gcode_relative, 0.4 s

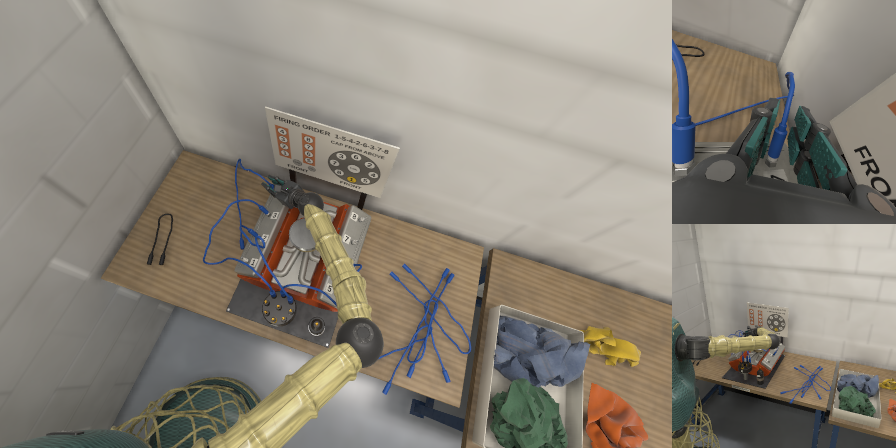R 959 -334 207, 59 67 -46, 79 -59 16, 24. Base. Camera 323 -510 1303, 40 -6 -91, 0 -100 6

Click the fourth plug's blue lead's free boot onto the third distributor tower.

G91 G1 X-9.7 Y-9.1 Z18.9
